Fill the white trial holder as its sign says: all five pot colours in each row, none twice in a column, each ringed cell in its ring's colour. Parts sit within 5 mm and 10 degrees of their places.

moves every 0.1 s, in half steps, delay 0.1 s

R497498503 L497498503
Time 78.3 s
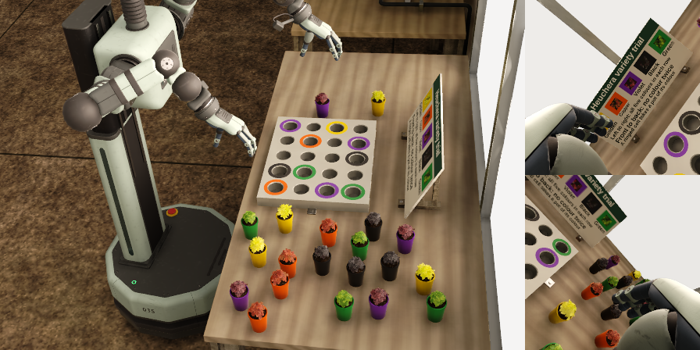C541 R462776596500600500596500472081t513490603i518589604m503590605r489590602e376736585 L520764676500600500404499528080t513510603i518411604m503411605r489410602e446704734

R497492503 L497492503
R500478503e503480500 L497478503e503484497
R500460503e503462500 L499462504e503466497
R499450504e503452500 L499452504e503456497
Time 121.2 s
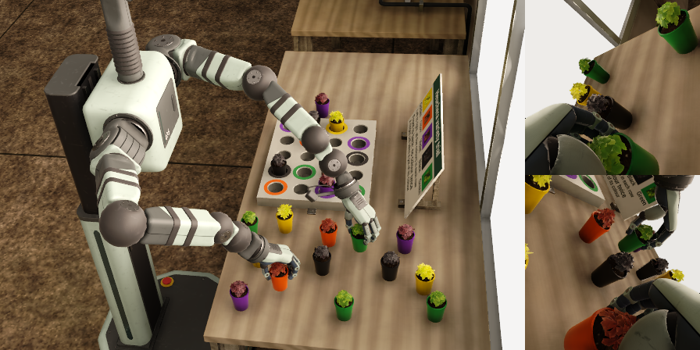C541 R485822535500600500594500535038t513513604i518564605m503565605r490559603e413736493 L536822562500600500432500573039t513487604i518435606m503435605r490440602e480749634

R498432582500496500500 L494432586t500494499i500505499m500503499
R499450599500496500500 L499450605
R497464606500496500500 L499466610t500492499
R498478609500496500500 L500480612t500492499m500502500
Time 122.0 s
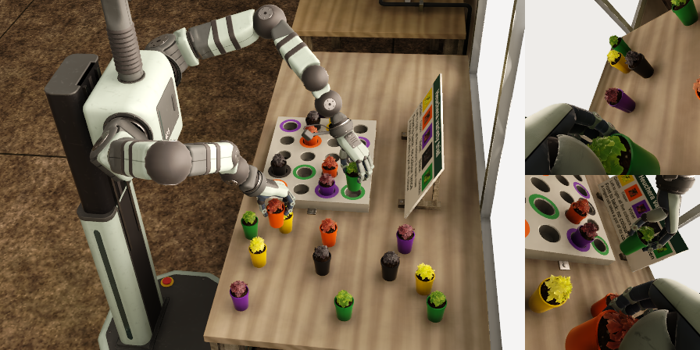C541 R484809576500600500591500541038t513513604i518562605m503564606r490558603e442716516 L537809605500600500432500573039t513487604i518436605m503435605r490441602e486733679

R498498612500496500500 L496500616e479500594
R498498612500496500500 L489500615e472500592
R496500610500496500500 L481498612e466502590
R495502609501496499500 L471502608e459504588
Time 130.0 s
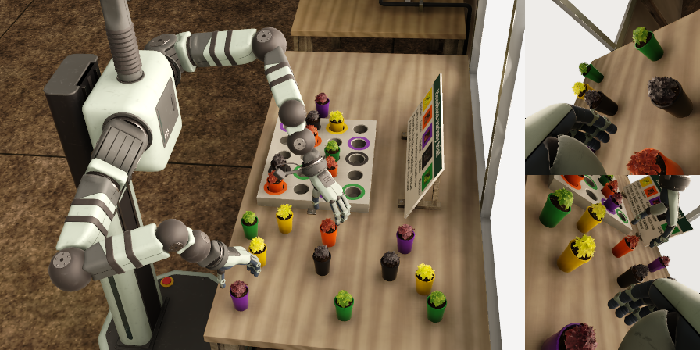C541 R461819525500600500582500558066t512500604i518578606m503579606r489578602e379772494 L517820573500600500432500573065t512500604i518422605m503422605r489421602e486741652

R497558500 L497558503
R497548503 L497548503
R497534503 L497534503
R497516503 L497516503
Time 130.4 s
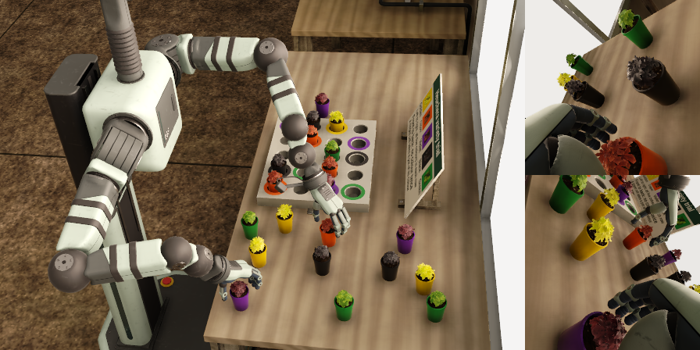C541 R461831524500600500582500558066t512500604i518578606m503579606r489578602e378773495 L517831573500600500432500573065t512500604i518422605m503422605r489421602e486747651

hold
hold
hold
R499500501t500503500i500499500m500498500r500498500 L499500501t500496500i500502500m500502500r500503500
R499502501t500506500i500495500m500494500r500494500 L500502503t500493500i500505500m500506500r500506500
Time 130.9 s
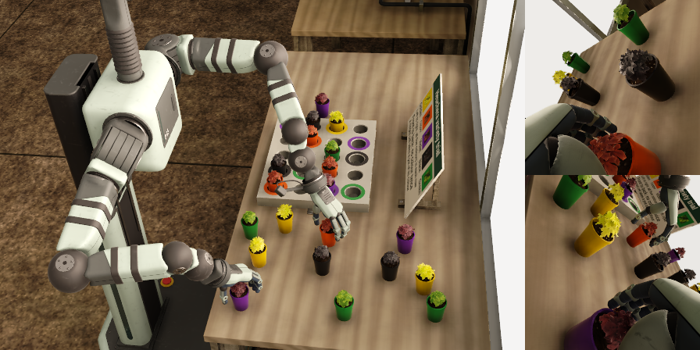C541 R461832524500600500582500558065t512500604i518578606m503578606r489578602e378774495 L517833573500600500432500573064t512499604i518422605m503422605r489422602e486748650

Rt500509500i500492500m500491500r500491500 Lt500490500i500508500m500509500r500509500
R499500501t500511500i500490500m500490500r500489500 L499502501t500489500i500510500m500510500r500510500
Rt500511500i500489500m500489500r500489500 L499500501t500490500i500511500m500511500r500511500
Rt500502500i500499500m500499500r500495500 Lt500496500i500504500m500505500r500505500
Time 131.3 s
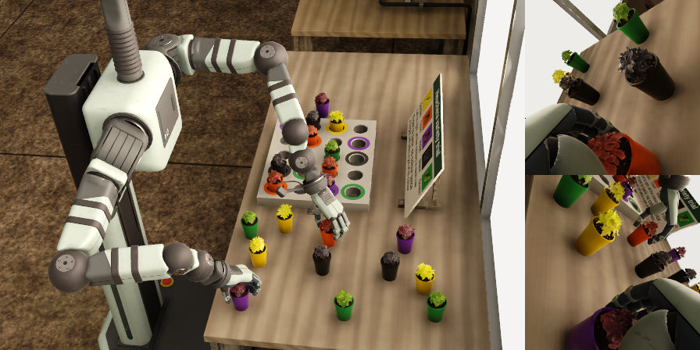C541 R461833524500600500582500558042t513512604i518567606m503566606r489566602e378774495 L517833573500600500432500573041t512487604i518433606m503434606r489434602e486748650

Rt500506499i500498499m500498499r500496500 Lt500502500r500504500
R499494501t501509499i500497499m500498499 L497496503t500496500i500502500r500503500
R499480501i500495499m500496499r500498500e503502500 L497484503t501491499i500505499m500501499
R499462504t500508499i500495499m500495499r500498500 L499470504t501490499
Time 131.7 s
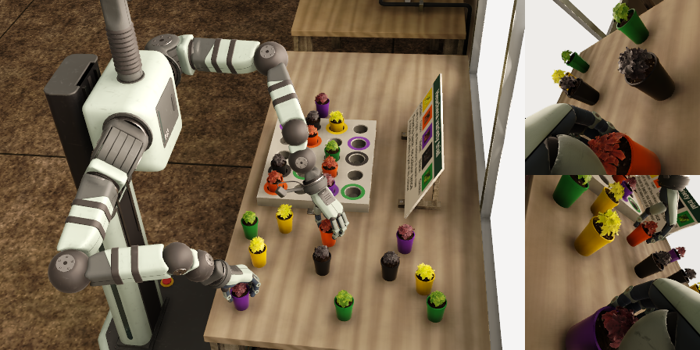C541 R461831524500600500582500558039t513514604i518566605m503566605r489562602e378774495 L517832573500600500432500574039t513487604i518434605m503435606r489438602e486747650

R504436515t500508499i500494500r500498500 L503450511t501490499i500506499m500504499r500502500
R513420529500498500500t500505499i500496500m500496499 L507436521r500502500
R528420552499496499500m500497500e550416471 L519432541500502500500e503462540
R541432573t500507499 L529440559t500491499
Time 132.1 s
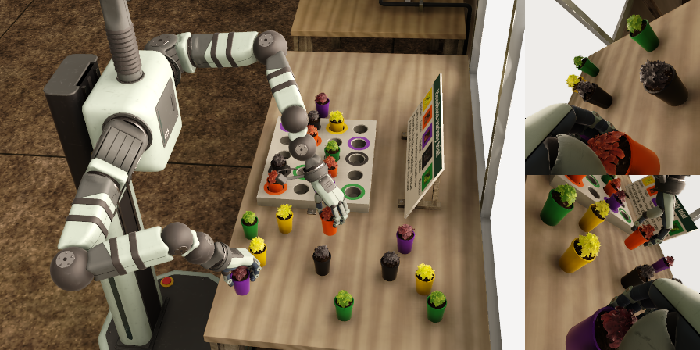C541 R464817530500600500581500559039t513514604i518565605m503565605r489560602e384765492 L519821577500600500433500574038t513486605i518434605m503435605r490440602e487740656

R548450588500496500500t500509499 L537454574500502500500
R551464594500494500500i499496499m500496499 L538466581500502500500
R550480598500494500500e625370523 L540476586500504500500
R550488601501494499500 L538482587500504500500
